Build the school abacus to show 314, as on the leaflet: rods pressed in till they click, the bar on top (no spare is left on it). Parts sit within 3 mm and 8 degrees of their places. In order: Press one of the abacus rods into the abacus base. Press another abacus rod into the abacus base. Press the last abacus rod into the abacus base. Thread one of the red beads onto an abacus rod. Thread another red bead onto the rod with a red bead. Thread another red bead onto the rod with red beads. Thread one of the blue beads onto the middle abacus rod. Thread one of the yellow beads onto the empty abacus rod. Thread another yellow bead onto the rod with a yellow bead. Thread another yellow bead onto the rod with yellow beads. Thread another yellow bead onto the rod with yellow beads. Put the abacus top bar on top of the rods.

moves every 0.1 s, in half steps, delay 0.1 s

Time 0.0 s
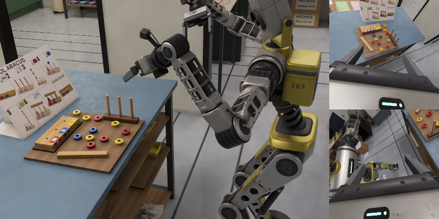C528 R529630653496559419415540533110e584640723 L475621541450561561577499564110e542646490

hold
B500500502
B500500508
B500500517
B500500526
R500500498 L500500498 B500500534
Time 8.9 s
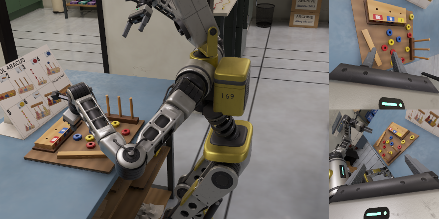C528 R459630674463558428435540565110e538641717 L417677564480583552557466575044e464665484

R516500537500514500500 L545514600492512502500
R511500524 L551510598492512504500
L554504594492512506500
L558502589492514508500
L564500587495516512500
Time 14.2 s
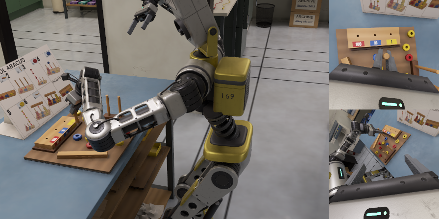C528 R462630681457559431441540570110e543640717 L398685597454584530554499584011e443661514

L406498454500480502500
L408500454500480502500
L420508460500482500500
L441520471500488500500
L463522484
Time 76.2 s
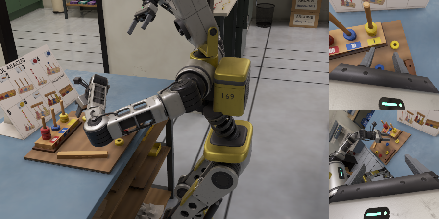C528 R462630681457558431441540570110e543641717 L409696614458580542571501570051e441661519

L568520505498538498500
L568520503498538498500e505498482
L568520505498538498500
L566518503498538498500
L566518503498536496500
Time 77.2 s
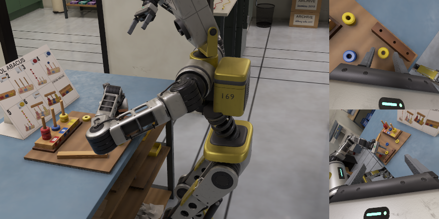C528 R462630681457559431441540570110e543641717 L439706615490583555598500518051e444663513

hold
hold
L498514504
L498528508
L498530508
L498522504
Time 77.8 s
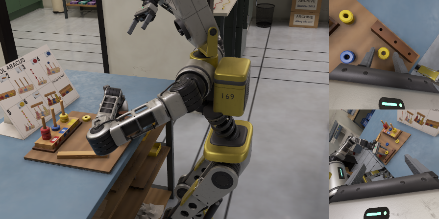C528 R462630681457559431441540570110e543641717 L439709616490583555598500518051e444665514

hold
L500502500
hold
hold
L500500500500500500460
L500500500500500500460
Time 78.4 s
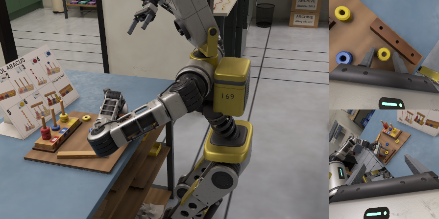C528 R462630681457559431441540570110e543641717 L439712617490583555598500518051e444666514

L500500500500500500460
L500500500500500500490
L498490500500498500490
L492470500500496500490
L478456501500488500500
L460452500500476500500
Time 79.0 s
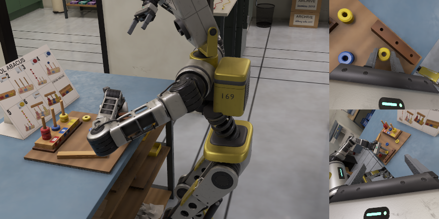C528 R462630681457559431441540570110e543641717 L438709617489583555598500520035e444665514

L446452500500468500500
L440456501500464500500
L438458501500464502500
L438458501500466502500e487472525
L438458501500466500500
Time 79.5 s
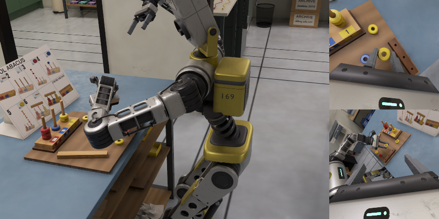C528 R462630681457559431441540570110e543641717 L422695617472583549587500549035e441658519

L440458501500464500500
L440458499500464500500
L440458499500466502500
L438458499500466502500
L438458499500466500500
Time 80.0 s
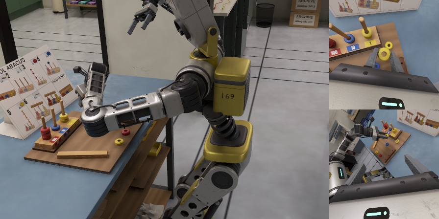C528 R462630681457559431441540570110e543640717 L406684617458583537566500575035e438652527

L438464501500466500500
L434472499500464500500
L434484499500468502500
L438496499500476502500
L454504500500486502500
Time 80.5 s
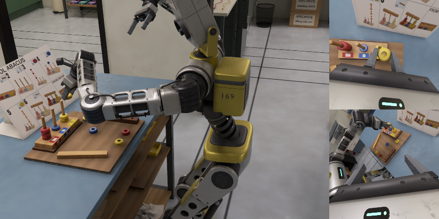C528 R462630681457559431441540570110e543640717 L388677617449583522540500592035e436647538

L478506501
L496504500
L502502498500500500500
L500502500
hold
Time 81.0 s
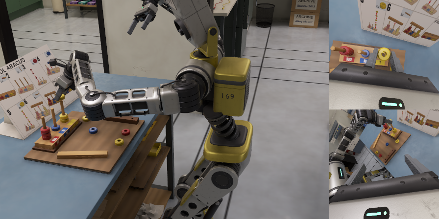C528 R462630681457559431441540570110e543640717 L384678616448583520536500593035e437647539

hold
L502510498
L502524498
L500544500
L500558500
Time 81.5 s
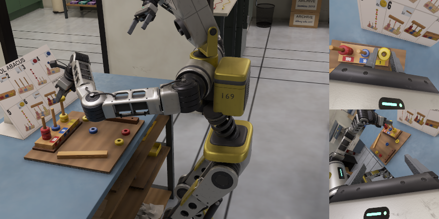C528 R462630681457559431441540570110e543640717 L384680616448583520536500593035e437648539

L500568500
L500562500
L500544500
L502522500
hold
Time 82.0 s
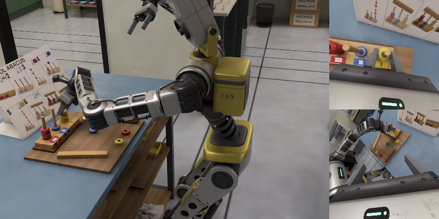C528 R462630681457559431441540570110e543640717 L384696616448583520536500593035e438656538

L500502500
hold
hold
L500500500500500500516
hold
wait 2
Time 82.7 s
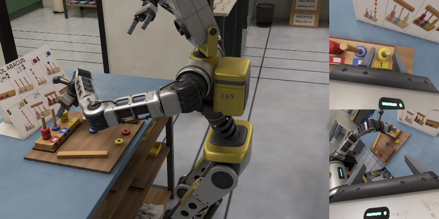C528 R462630681457559431441540570110e543640717 L384696616448583520536500593051e438656538

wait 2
L512486495
L526474493500498500500
L532474495500484500500
L532482499498470502500
L530496509498466502500
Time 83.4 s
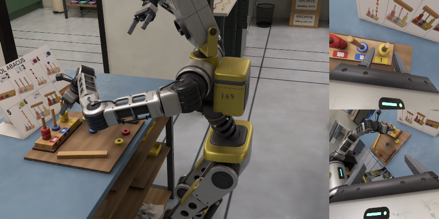C528 R462630681457559431441540570110e543640717 L388692615447583518532500595051e438655537

L529508517500464502500
L525518521500462502500
L521522523498464502500
L519522523498464502500
L519522523500464502500e515498557
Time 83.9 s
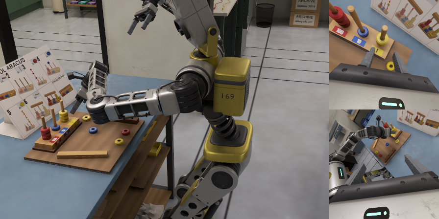C528 R462630681457559431441540570110e543640717 L396695620442582498498501600051e439656550

L521524523500464502500e515486559
L521522523500464504500e517482563
L521520523500464504500e523488565
L521520523500464502500e531498567
L521522523500466502500e535500568
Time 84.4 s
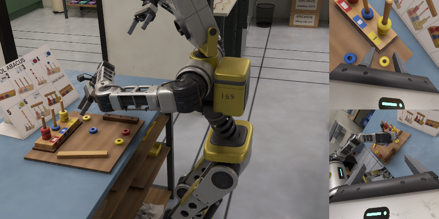C528 R462630681457559431441540570110e543640717 L401701626444580478464501593051e444654567

L521522521500468502500e537496564
L513514513500480502500e526498541
L504508506e511502516
L500506500e500500502
hold
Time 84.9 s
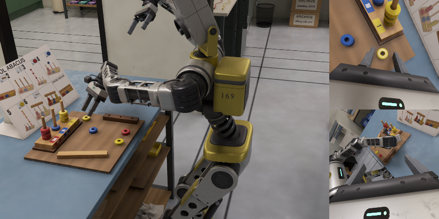C528 R462630681457559431441540570110e544640717 L405705630449579466444500583051e451654579

L500500500500500500500
hold
L500502498
L498516496
L494528494
L496528494
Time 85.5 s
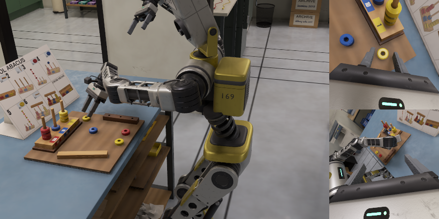C528 R462630681457558431441540570110e543641717 L405708630449579466445500583051e451655579

L498522498
L500512500
hold
hold
hold
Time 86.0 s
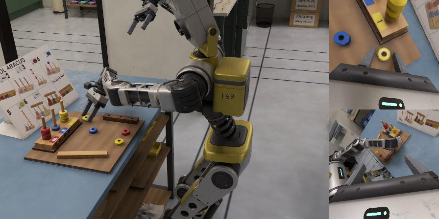C528 R462630681457559431441540570110e543641717 L404712629449579466445500583051e452657579

L500500500500500500460
L500500500500500500460
L500500500500500500461
hold
L498488500500502500500
L496470498500506500500
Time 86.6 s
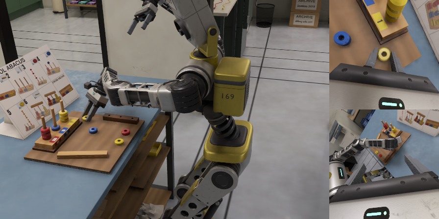C528 R462630681457559431441540570110e543641717 L404712629449579466445500583035e452657579

L492454494500514500500
L486450491500526500500
L480448491500534500500
L477450489500538500500
L477450487500538498500
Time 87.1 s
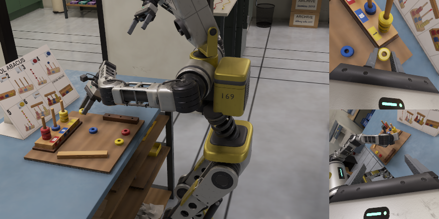C528 R462630681457558431441540570110e543641717 L401700628444579476461500592035e445651570

L475450487500536498500
L475450489500536500500
L477452487500538500500
L477450487500538500500
L477450487500536500500
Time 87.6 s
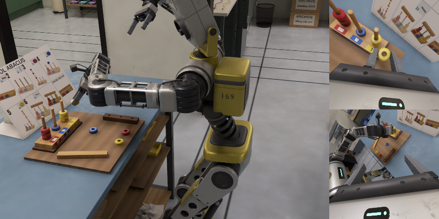C528 R462630681457558431441540570110e543641717 L394685624439579499499500600035e438642551

L477456485500536500500
L471462481500536500500
L465478476500532500500
L463496472500526500500
L471508477500518500500
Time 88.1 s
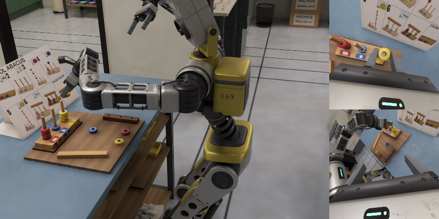C528 R462630681457558431441540570110e543641717 L388676619442579517529500596035e436639540

L485510489
L498508498
hold
hold
hold
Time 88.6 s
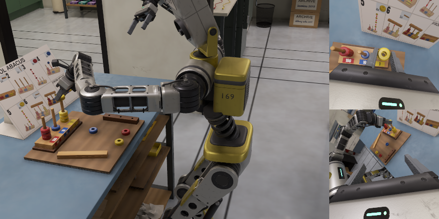C528 R462630681457559431441540570110e543641717 L384678616443579522536500593035e436640536

L500508500
L500520502
L498534500
L500544500
L500550500
L500546500
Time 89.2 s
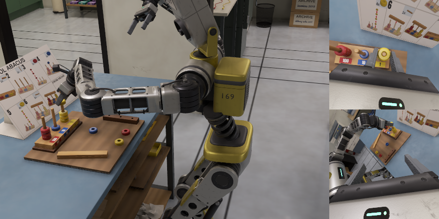C528 R462630681457559431441540570110e543641717 L384684617443579522536500593035e436643536

L500532500
L500518500
hold
L500502500
hold
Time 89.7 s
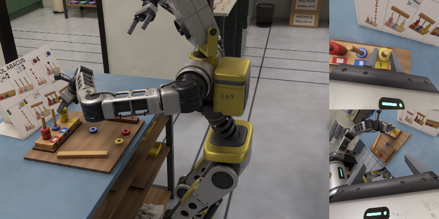C528 R462630681457559431441540570110e543641717 L384692616443579522536500593035e437647536

hold
L500500500500500500516
hold
hold
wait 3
L514484493
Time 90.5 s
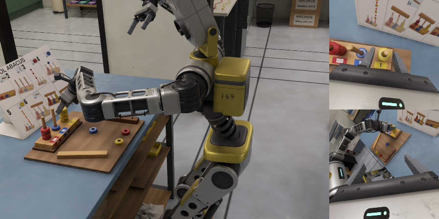C528 R462630681457559431441540570110e543641717 L384692616443579522536500593051e437647536

L531472483500498500500
L544474458500492498500
L551490434500486496500
L546510416500484496500
L542526408498484496500
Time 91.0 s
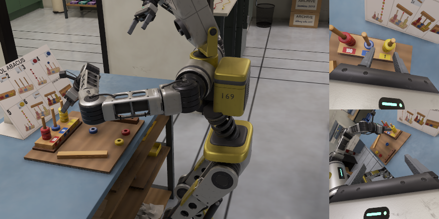C528 R462630681457558431441540570110e543641717 L392687608443580519531500595051e437645527

L538536406498482496500
L538536406498482496500
L538536404498484496500e530508423
L538536406500484496500e535504426
L538536406500484496500
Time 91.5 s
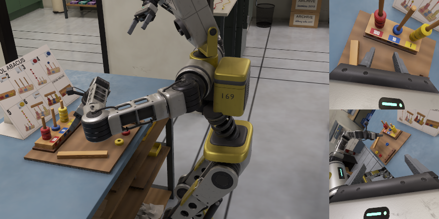C528 R462630681457558431441540570110e543641717 L403695583443581509516500599051e443648506

L538534410498484496500
L532528422498486496500
L525524441500488496500
L514518465
L505512488
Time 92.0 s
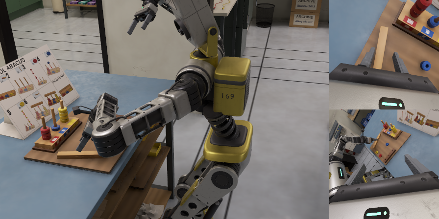C528 R462630681457558431441540570110e544640717 L413704560445583501502500600051e455650488

hold
hold
hold
L496516502
L494532504
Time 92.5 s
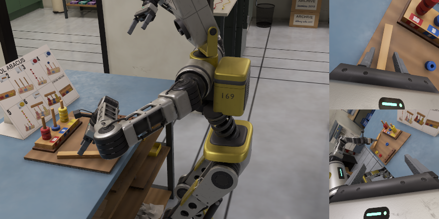C528 R462630681457559431441540570110e544640717 L413705560445583501502500600051e455650488

L496534502500498500500
L498524500
L500512500
L500504500
hold
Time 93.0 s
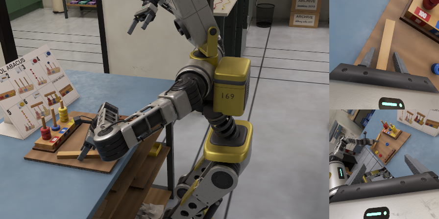C528 R462630681457559431441540570110e544640717 L412712560445583501501500600051e454653490

hold
L500500500500500500460
L500500500500500500460
L500500500500500500460
L500500500500500500475
L500496500
L500482502500504500500
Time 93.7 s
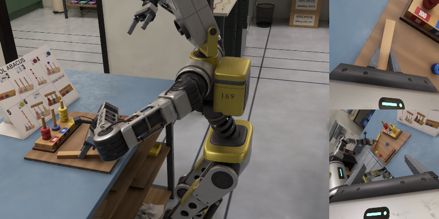C528 R462630681457559431441540570110e544640717 L412712560445583501501500600026e454653489

L500466502500508500500
L498456504500518500500
L496456508500530500500e513470479
L493460516500536500500
L487462523500536500500
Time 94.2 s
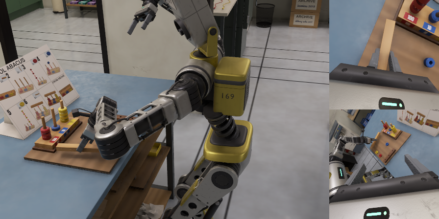C528 R462630681457559431441540570110e543640717 L412703561445583508515500599026e456649486

L481468529500536500500
L481472531500536500500
L480474533500536502500
L480476535500538502500
L480478533500538500500
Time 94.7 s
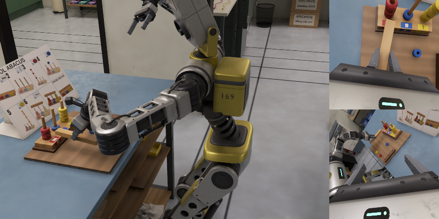C528 R462630681457559431441540570110e543641717 L407695569451583526547500588026e456645486

L482476533500536500500
L482476533500536500500
L482476533500536500500
L482476533500536500500
L481476531500536500500e483488521
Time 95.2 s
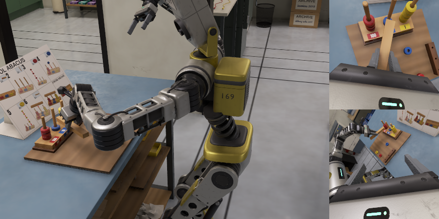C528 R462630681457559431441540570110e543641717 L402688579465584542577500564026e452643491

L481476531500536500500
L481476531500536502500
L481476531500536502500
L481476531500536500500
L481476531500536500500
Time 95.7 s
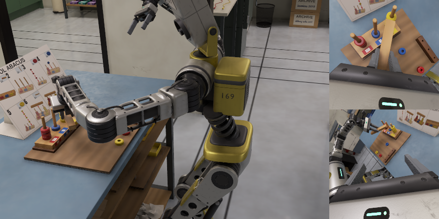C528 R462630681457559431441540570110e544640717 L396681587481583552594500535026e446641500

L481476529500536502500
L481476529500536502500
L481478529500536500500
L477482529500536500500
L473490525498536500500
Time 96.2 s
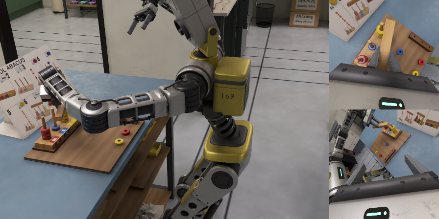C528 R462630681457559431441540570110e544640717 L392676594497583555600500505026e441641511

L469498521498536502500
L465504518500536502500
L463510514500526500500
L463512512500514500500
L476512505
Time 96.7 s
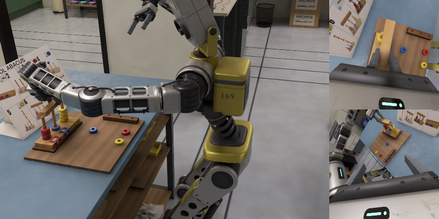C528 R462630681457559431441540570110e544640717 L382676601516583553596500472026e436638539

L492510500
hold
L498502498500500500500
hold
hold
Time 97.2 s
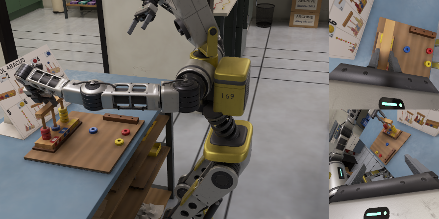C528 R462630681457559431441540570110e543640717 L380677601516583553596500471026e436639541

L500504498
L500510498
L500514498
L500514500
L500514500
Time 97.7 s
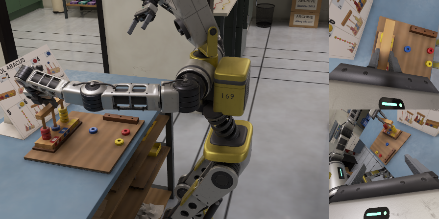C528 R462630681457559431441540570110e544640717 L380680601516583553596500471026e436640541

L500514500
L500510500
hold
hold
L500502500500500500528
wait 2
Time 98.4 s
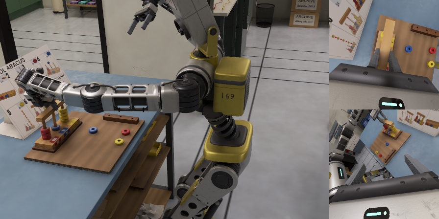C528 R462630681457558431441540570110e544640717 L380682601516583553596500471026e436641540

hold
hold
hold
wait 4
L498480494
L499456486
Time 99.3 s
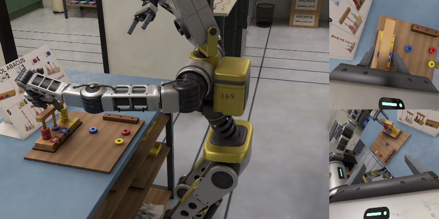C528 R462630681457559431441540570110e544640717 L380682601516583553596500471054e436640540

L515438475
L536434466
L556446463
L572462465
L582472464
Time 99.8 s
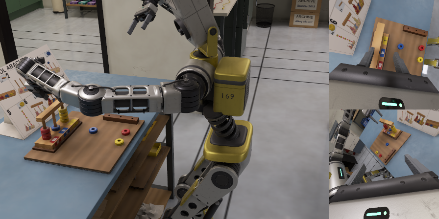C528 R462630681457558431441540570110e543640717 L387668594516583553596501471054e437637525

L586472464e528494411
L573476469
L553482478
L530492489
L512496497
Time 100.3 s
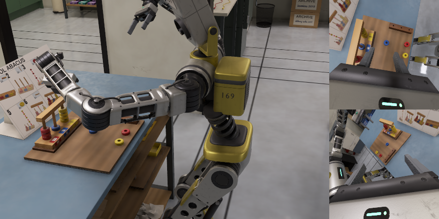C528 R462630681457558431441540570110e544640717 L407661585515583553596501471054e444636504

hold
hold
hold
hold
hold
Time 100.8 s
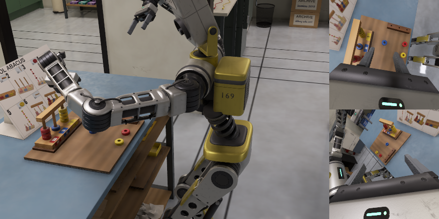C528 R462630681457559431441540570110e544640717 L408660585516583553596500471054e444636503

hold
hold
hold
hold
